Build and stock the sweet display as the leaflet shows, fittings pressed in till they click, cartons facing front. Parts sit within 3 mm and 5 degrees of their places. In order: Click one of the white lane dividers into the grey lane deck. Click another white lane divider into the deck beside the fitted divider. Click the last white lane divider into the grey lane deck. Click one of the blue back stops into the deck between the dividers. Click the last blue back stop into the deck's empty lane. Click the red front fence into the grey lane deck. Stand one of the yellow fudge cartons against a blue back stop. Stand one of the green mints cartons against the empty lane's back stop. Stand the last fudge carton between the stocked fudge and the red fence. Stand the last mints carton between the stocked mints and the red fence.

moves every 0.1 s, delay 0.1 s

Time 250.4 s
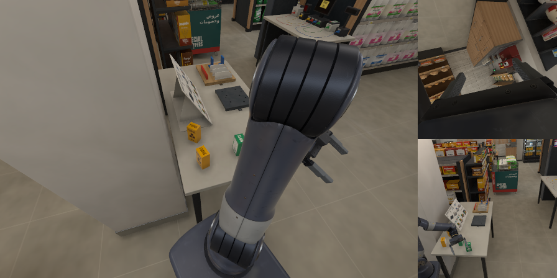C549 R597607315570544444567487573110e528525292 E468549

hold
B499498500
B497492500
B494485500
B490477500
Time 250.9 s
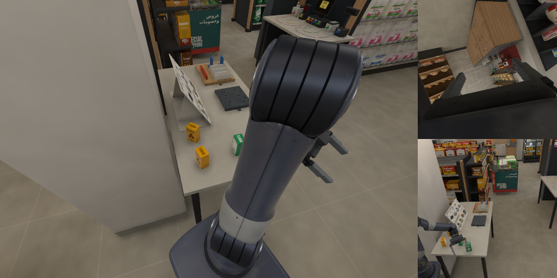C549 R598606315570544444567487573110e528525292 E468549

B487470500
B484462500
B482456500
B480451500
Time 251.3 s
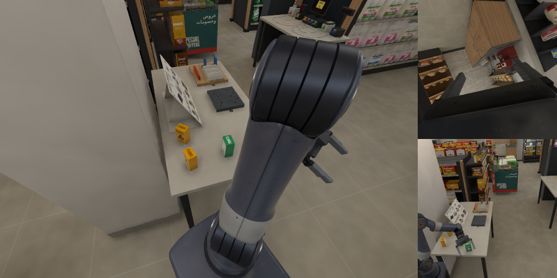C549 R598606315570544444567487573110e526525291 E468549

B478446499
B476442499
B474438500
B473436500
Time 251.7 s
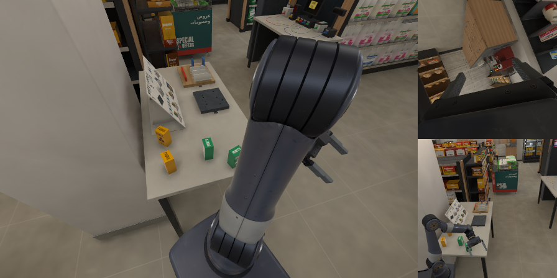C549 R598606315570544444567487573110e525525291 E468549

B473435500
B472434500
B473435500
B473436499
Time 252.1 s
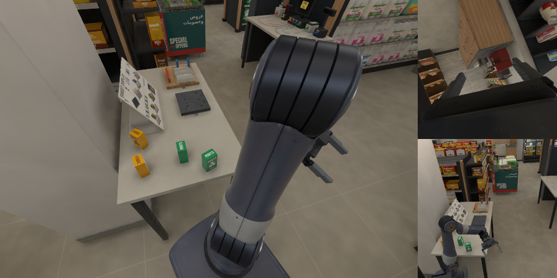C549 R597607315570544444567487573110e524525291 E468549

B475439499
B476442500
B477446500
B479451500
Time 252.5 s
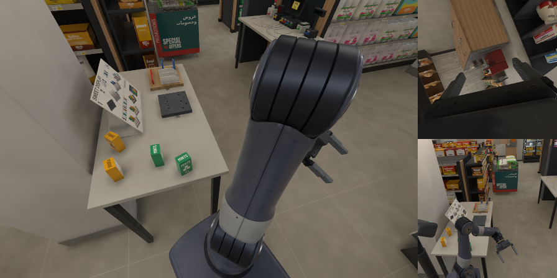C549 R597607315570544444567487573110e524525291 E468549

B482456500
B484462500
B487469500
B490476500
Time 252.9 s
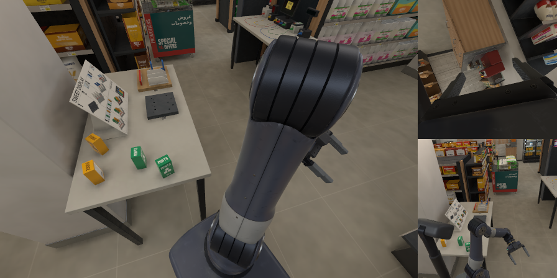C549 R597607315570544444567487573110e526525291 E468549

B493483500
B496491499
B499495501
B502492504
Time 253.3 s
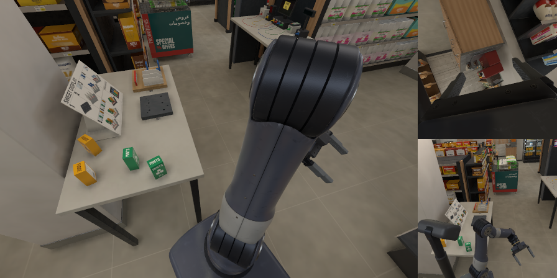C549 R597607315570544444567487573110e527525291 E468549

B504483509
B505472514
B506463519
B508455522
